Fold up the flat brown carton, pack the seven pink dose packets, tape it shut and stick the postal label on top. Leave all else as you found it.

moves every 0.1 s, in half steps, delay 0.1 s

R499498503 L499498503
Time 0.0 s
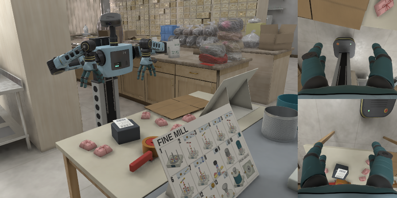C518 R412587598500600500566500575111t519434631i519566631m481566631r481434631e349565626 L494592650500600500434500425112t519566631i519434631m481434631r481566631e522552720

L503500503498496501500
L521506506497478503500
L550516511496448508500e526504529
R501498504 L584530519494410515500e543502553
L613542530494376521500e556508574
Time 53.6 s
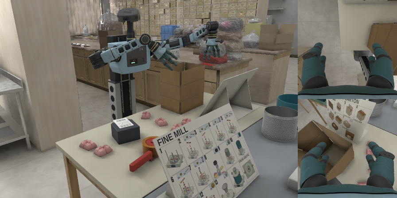C518 R536561605576565498488510401098t519442631i519557632m481558631r481441631e422553603 L615568690503600496426500433112t519566631i519434631m481434631r481566631e579544754

R498496501491496499500
hold
hold
hold
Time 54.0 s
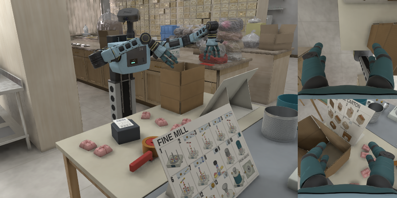C518 R536561605576564494493500400098t519442631i519557632m481558631r481441631e422552603 L615568690503600496426500433112t519566631i519434631m481434631r481566631e579544754

B497497500
B490487500
B481475500
B475468500
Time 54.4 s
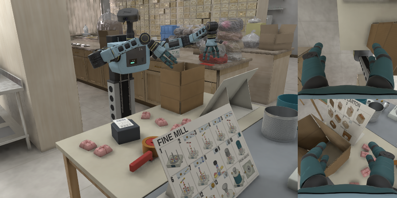C518 R534561605576565494493500400098t519442631i519557632m481558631r481441631e420552603 L612569690502600496426499433112t519566631i519434631m481434631r481566631e576544754

B477471500
B485481500
hold
hold
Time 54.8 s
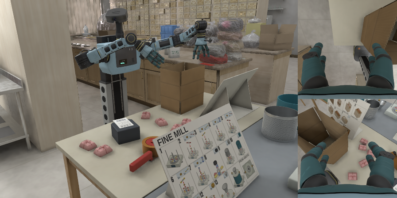C518 R516560603577564495493500400098t519442631i519557632m481558631r481441631e405552602 L595566689504600496426501433112t519566631i519434631m481434631r481566631e562544753

hold
hold
hold
hold
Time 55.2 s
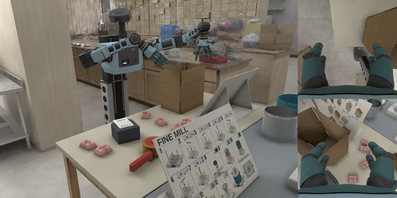C518 R520561604576565495493500400098t519442631i519557632m481558631r481441631e406553602 L599569689503600496426500433112t519566631i519434631m481434631r481566631e562544752

hold
hold
hold
hold
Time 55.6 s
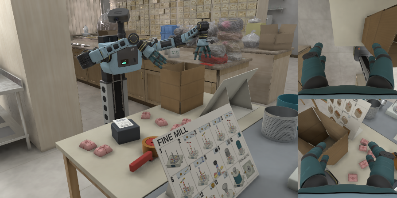C518 R519561604576564495493500400098t519442631i519557632m481558631r481441631e406552602 L598568689503600496426500433112t519566631i519434631m481434631r481566631e562544752

hold
hold
hold
hold
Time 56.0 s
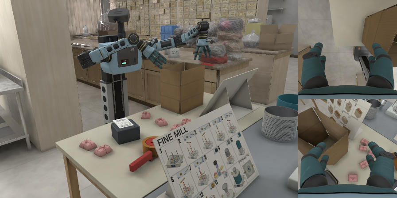C518 R519560604576564494493500400098t519442631i519557632m481558631r481441631e406552602 L598568689503600496426500433112t519566631i519434631m481434631r481566631e562544753

Lt500504498i500496498m500496498r500504498
Lt500513493i500487493m500487493r500513493
Lt500522487i500477487m500477487r500522487
Lt500524485i500475484m500475484r500524484
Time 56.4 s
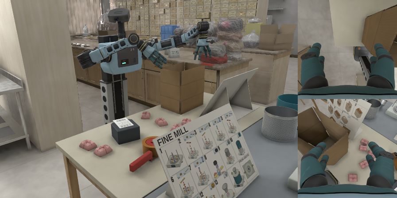C518 R519561604576564495493500400098t519442631i519557632m481558631r481441631e406552602 L598568689503600496426500433112t519574627i519428628m481428628r481572628e562544753

Lt500517488i500482487m500482487r500518487
Li500490491m500490491
Lr500505496
Li500498498m500498498
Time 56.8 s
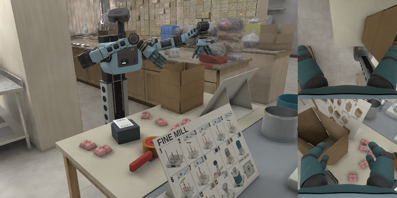C518 R519561604576564494493500400098t519442631i519557632m481558631r481441631e406552602 L598568689503600496426500433112t519594613i519407614m481407614r481593614e562544753

R498502501 L496502501
R506524500500498500500 L490522501500498500500
R517548501500494500500 L484548501500494500500
R527564506500492500500 L475564496500492500500
R534564514500492500500 L468564487500492500500
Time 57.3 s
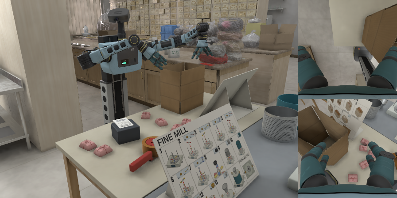C518 R520564604576564495494500400098t519442631i519557632m481558631r481441631e406554602 L597571689503600496426500432112t519595613i519405613m481406613r481595613e562545754

R539552527 L460550475
R542538537 L455538466
R544530544 L450530457
R545530548 L449530454
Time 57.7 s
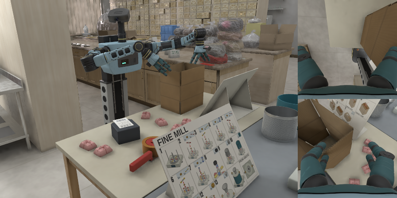C518 R527573607576565498498500400098t519442631i519557632m481558631r481442631e411557602 L592580686504600497429500430112t519595613i519405613m481406613r481594613e562549755

R545538548 L451536453
R542546545 L454546456
R536558539r500497499 L463556464
R527564531r500496499 L470564472
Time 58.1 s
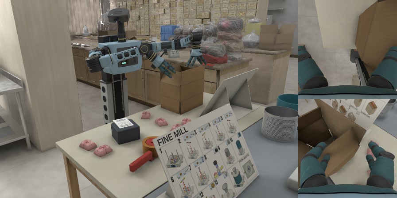C518 R534578614576565498498500400098t519442631i519557632m481558631r481445632e418559603 L584586679503600496429499430112t519595613i519405613m481406613r481595613e563550752

R517570520r500495499 L480562477499498498500r500499500
R508568510 L484554478499500496500
R501558504r500497499 L485522467496500493500r500496503
R496542501r500498499 L484490451494500489500r500498501
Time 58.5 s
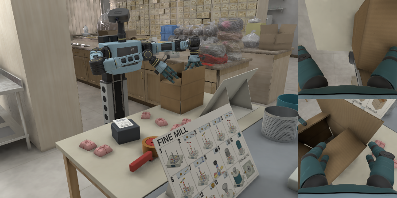C518 R538588618576564499498501400098t519442631i519557632m481558631r481441631e421563603 L580595674503600495429499430112t519595613i519405613m481406613r481595612e563554751

R496526499 L476458428491498486500
L467440408489498485500r500503497
R495506497r500499500 L457436390486500484500r500505496
L450442382484500482500r500506495e482468407
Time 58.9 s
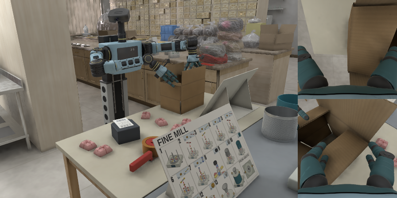C518 R538593618577564498497501400098t519442631i519557632m481558631r481440630e421566604 L577591664508599491429500430112t519595613i519405613m481406613r481590616e563552744

R496502499r500501501 L445458379484500482500r500504497e476472407
L447472383484500484500
Rr500503501 L450498392485500486500
L456520405488500489500
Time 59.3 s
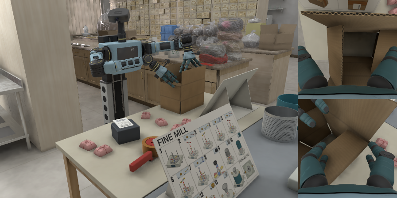C518 R538594618577564498497501400098t519442631i519557632m481558631r481439631e421566604 L569584645517597483429500430112t519595613i519405613m481406613r481595613e559548729

Rr500503501 L465542425491500490500
Rr500504501 L473554444
L481560462494500496500
Rr500504501 L488560477
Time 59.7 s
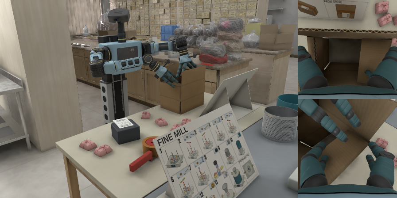C518 R538594618577564498497501400098t519442631i519557632m481558631r481440631e421566604 L563589631522595479429501429112t519595613i519405613m481405612r481595613e555549719

Rr500504501 L492556488m500502502
L498548494m500504503
Rr500504501 L500534500
Rr500505501 Lm500506505
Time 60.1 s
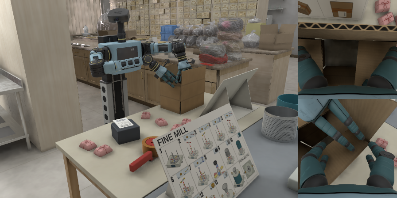C518 R538594618577564498497501400098t519442631i519557632m481558631r481441631e421566604 L561597628524595478429501429112t519595613i519405613m481402609r481595613e554552716

Lm500504503
hold
Lr500497502
Lm500501500r500497503
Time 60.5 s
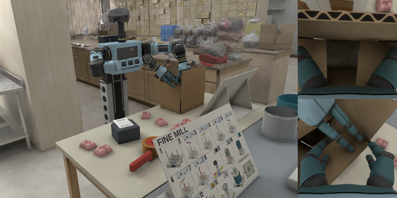C518 R538594618576564498498500400098t519442631i519557632m481558631r481442631e421566604 L562599628523595477429501429112t519595613i519405613m481407614r481596611e554553717

R497482497
R495448491 Lm500500499r500497502
R488410489500502500500e496454495
R479382492r500499500 Lm500498498
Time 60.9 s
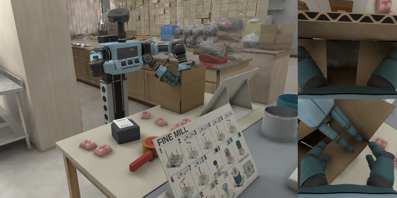C518 R537591617576564498497500400098t519442631i519557632m481558631r481444632e421565604 L562599628523595477429500429112t519595613i519405613m481409615r481596611e554553717

R466376507500504500500 Lm500496497r500497502
R452380526r500497500 Lm500495496
R438402548 Lm500496496
R428432564
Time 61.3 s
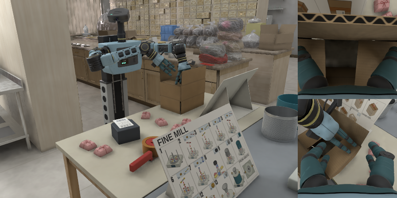C518 R533573617577564497496500400098t519442631i519557632m481558631r481443632e418556603 L561598628522595476429499430112t519595613i519405613m481406613r481593614e554553717

R432470567 Lr500499500
R445510556 Lr500500499
R467534534
R494542508 Lr500501499
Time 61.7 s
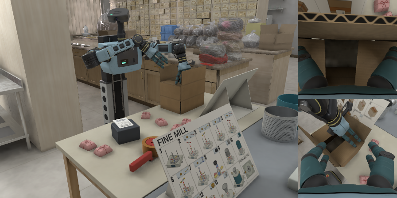C518 R522565627577564496495500400098t519442631i519557632m481558631r481442632e412553602 L561598628522595476429499429112t519595613i519405613m481406613r481593614e554553717

R515538487
R530532471
R539526464
R541524459r500501500
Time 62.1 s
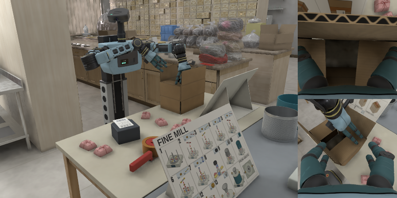C518 R522571626577564497495500400098t519442631i519557632m481558631r481441631e411555602 L561599628522595476429499429112t519595613i519405613m481406613r481594613e554553717

R539524460r500503500
R535526465r500506501 Lm500497497
R529524474r500509502
Rr500512503
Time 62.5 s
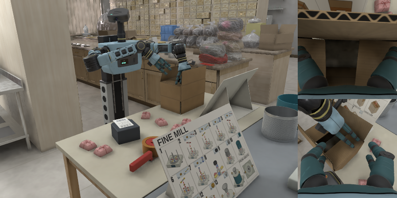C518 R528574620576565498496501400098t519442631i519557632m481558631r481434629e415557602 L561598628522595476429499429112t519595613i519405613m481406613r481594613e554553717

R510512492r500513504 Lm500497497
Rr500514504
Rr500514504
Rr500514504
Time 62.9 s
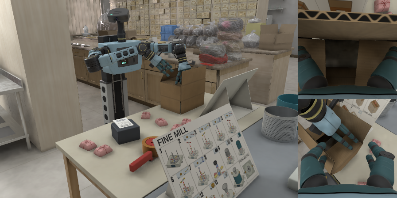C518 R530576618576564498496502400098t519442631i519557632m481558631r481437629e416558602 L561599628522595476429499429112t519595613i519405613m481405612r481594613e554553717

Rr500514503
Rr500514503
Rr500515503 Lr500500499
R501506497 L501506504t500493505i500507505m500507505r500493505
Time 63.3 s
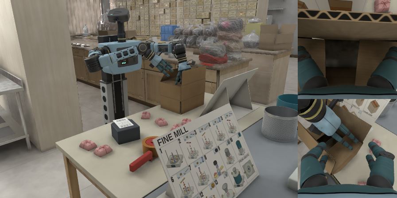C518 R530576619577564498496502400098t519442631i519557632m481558631r481439630e416558602 L561599628522595476429499429112t519595613i519405613m481404612r481594613e554553717

R508520491496500499500r500515503 L503494503501504497500t500486509i500514509m500514510r500486509
R515536482r500515503 L506478506503506497500
R520552479494500500500 L509454510t500488507i500511506m500513508r500487508
R520560479 L509430514t500489507i500511506m500513508r500487508
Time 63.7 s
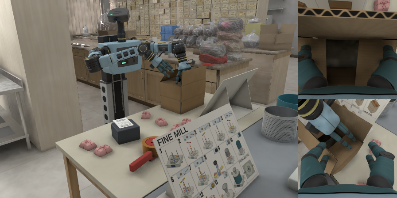C518 R531578618577564498496501400098t519442631i519557632m481558631r481443631e416559602 L562597628522595476429499430112t519583621i519416620m481412618r481587618e554553717

R514562485 L509404516501504497500t500487508i500511507m500512508r500488508
R508556491r500508502 L510386518t500489507i500512508m500511507r500487508
R503544495r500507502 L516378510t500495503i500510506m500512507r500489507
R501532497r500505501 L527382498t500496502i500504503m500506503r500495503
